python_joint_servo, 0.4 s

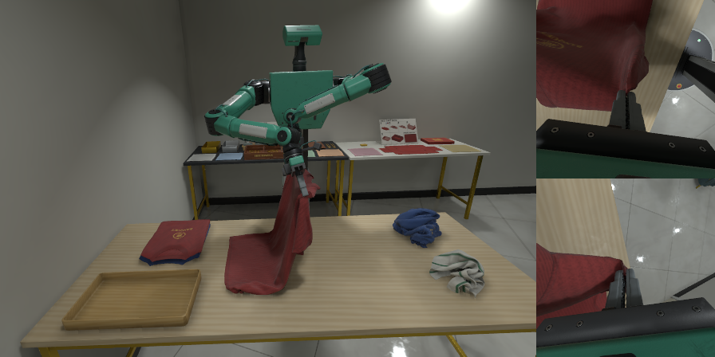R joints 75 25 -84 78 -120 59 -32, 774 -75 403, 48 23 -85, 87 -6 48, 3. L joints 100 3 -112 114 85 -69 21, 404 -70 404, 10 2 -99, -99 -1 -10, 2. Torso joints 940. Base. Camera 1680 -213 797, -94 1 -35, 3 100 -3
right.servo_j([1.311, 0.440, -1.463, 1.366, -2.095, 1.027, -0.557])
right.gripper.move(0.003)
left.servo_j([1.749, 0.060, -1.963, 1.992, 1.481, -1.202, 0.372])
left.gripper.move(0.002)
torso.move(0.940)
base.move(0.000, 0.000, 0.000)

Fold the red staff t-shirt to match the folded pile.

right.servo_j([1.308, 0.491, -1.457, 1.389, -2.076, 1.018, -0.592])
right.gripper.move(0.001)
left.servo_j([1.749, -0.004, -1.950, 1.931, 1.509, -1.203, 0.372])
left.gripper.move(0.000)
torso.move(0.938)
base.move(0.000, 0.024, 0.000)
